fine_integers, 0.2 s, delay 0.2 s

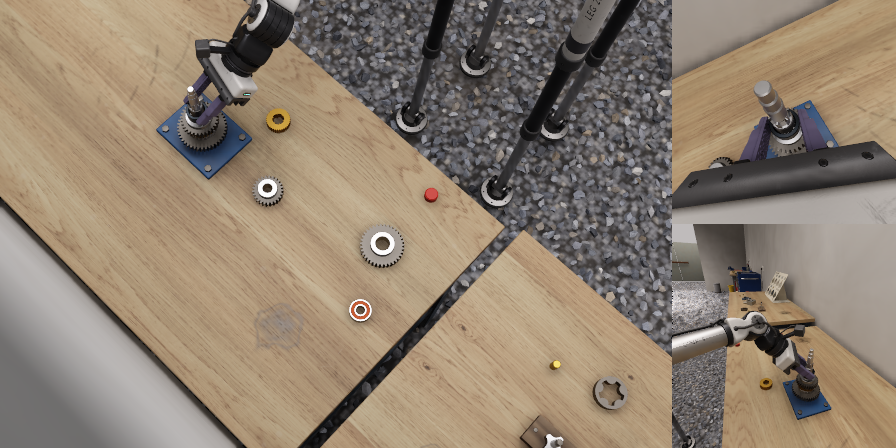R 773 -248 118, 72 -18 -67, -25 -97 0, 39. Base. Camera 1119 390 1528, -24 -20 -95, -69 72 2
77338,-24794,11768,27642,-3578,12203,3872,0,0,0

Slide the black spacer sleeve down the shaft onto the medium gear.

77356,-24806,11020,27645,-3562,12199,2834,3,-2,1
